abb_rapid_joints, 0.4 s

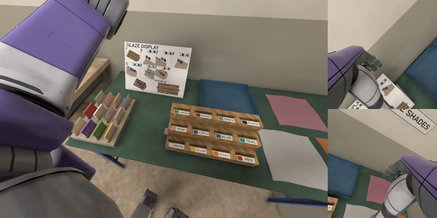R joints 132 52 -57 88 -102 108 -149, 502 -288 542, 0 0 -100, 100 0 0, 96, tips 15 -12 123, 21 106 124, 4 106 125, -13 107 122. L joints 122 22 -47 78 56 -112 39, 573 124 517, 0 0 -100, -100 0 0, 96, tips 15 12 123, 21 -106 124, 4 -106 125, -13 -107 122. Torso joints 464. Base. Head 28 52. Camera 137 35 545, 54 29 -79, 47 -88 0
T_ROB_R: MoveAbsJ [131.8,51.7,-57.3,88.1,-101.8,108.2,-148.6], vmax, fine, tool0;
T_ROB_R: g_MoveTo 96.0;
T_ROB_R: Set_thumb [14.9,-12.0,123.1];
T_ROB_R: Set_index [21.1,105.6,124.2];
T_ROB_R: Set_middle [3.9,106.3,125.3];
T_ROB_R: Set_ring [-12.6,106.7,121.6];
T_ROB_L: MoveAbsJ [121.7,22.4,-47.1,77.7,56.4,-111.9,38.7], vmax, fine, tool0;
T_ROB_L: g_MoveTo 96.0;
T_ROB_L: Set_thumb [15.1,12.0,123.1];
T_ROB_L: Set_index [21.1,-105.6,124.2];
T_ROB_L: Set_middle [4.0,-106.2,125.3];
T_ROB_L: Set_ring [-12.5,-106.9,121.5];
Set_torso [464.2];
Set_base [0.0,0.0,0.0];
Set_head [27.9,52.0];

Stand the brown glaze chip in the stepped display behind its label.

T_ROB_R: MoveAbsJ [132.0,51.6,-57.2,88.0,-101.8,108.3,-148.6], vmax, fine, tool0;
T_ROB_L: MoveAbsJ [119.5,35.9,-53.2,93.1,70.0,-104.5,40.0], vmax, fine, tool0;
T_ROB_L: g_MoveTo 72.0;
T_ROB_L: Set_thumb [15.3,-4.8,124.1];
T_ROB_L: Set_index [21.0,-88.3,125.4];
T_ROB_L: Set_middle [4.0,-89.1,125.3];
T_ROB_L: Set_ring [-12.4,-89.5,121.6];
Set_base [0.1,0.0,0.0];
Set_head [27.8,52.0];
